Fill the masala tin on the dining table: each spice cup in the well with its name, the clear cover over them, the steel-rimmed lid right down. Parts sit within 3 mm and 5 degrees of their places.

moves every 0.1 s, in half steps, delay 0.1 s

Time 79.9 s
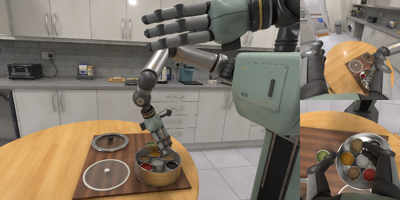C515 R514596423540591512536496407066t500455645i523539646m500539646r477599632e519490471 L507490343413523543544500590126t500576645i523426647m500426647r477426647e595524266

R490500526497464503500t500501500i500501500m500501500r500504496
R490498526499464501500t500502500i500501500m500501500e506480476
R491498524500464503500i500504501m500504501r500504496
R491500524500464503500e502492486
R490500526500464503500e499502499
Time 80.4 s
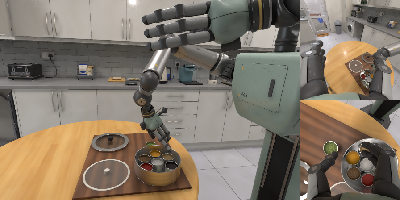C515 R511596430532592523565497424061t500459645i523538647m500538646r477598633e520485466 L507490343413523543544500590126t500576645i523426647m500426647r477426647e595524266

R491500527499466504500
R491500527497466503500r500504496
R491498527499464501500
R491498524500464503500
R491500524500466503500
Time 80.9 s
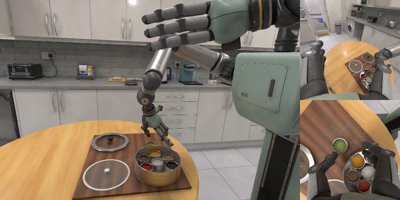C515 R507596437521593531587497450062t500459645i523539647m500539647r477598634e521483467 L507490343413523543544500590126t500576645i523426647m500426647r477426647e595524266

R491500524499466504500r500504496e502496510
R491500527497464503500e501504520
R491504527499466501500e501504517
R491510524500468503500
R495518517500476503500
